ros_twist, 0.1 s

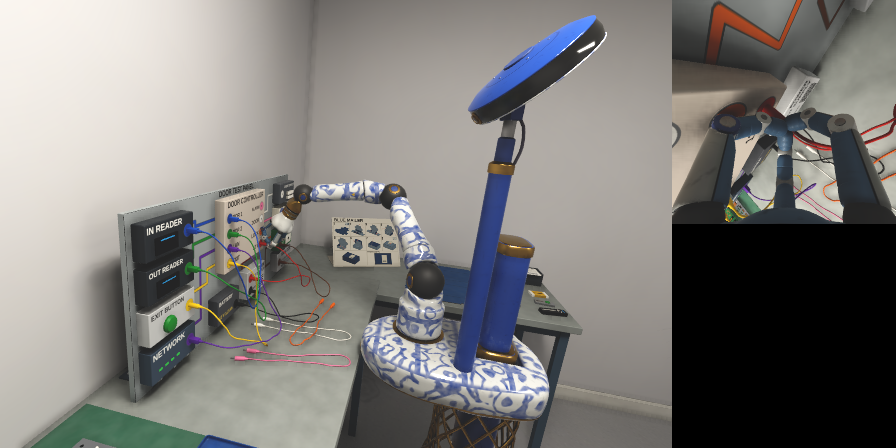R 650 -178 236, 53 -1 -85, -84 4 -53, 0, tips 0 -5 130, 8 5 135, -7 6 135. Base. Camera 137 1055 663, 19 -95 -24, -97 -22 8

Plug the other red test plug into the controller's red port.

twist: {linear: {x: -0.015, y: 0.004, z: -0.008}, angular: {x: 0.00, y: 0.00, z: 0.00}}
gripper: {position: 0.014}
thumb: {thumb_x: 0.000, thumb_y: 0.000, thumb_z: 0.000}
index: {index_x: 0.000, index_y: 0.000, index_z: 0.000}
middle: {middle_x: 0.000, middle_y: 0.000, middle_z: 0.000}
cmd_vel: {linear: {x: 0.000, y: 0.000}, angular: {z: 0.00}}
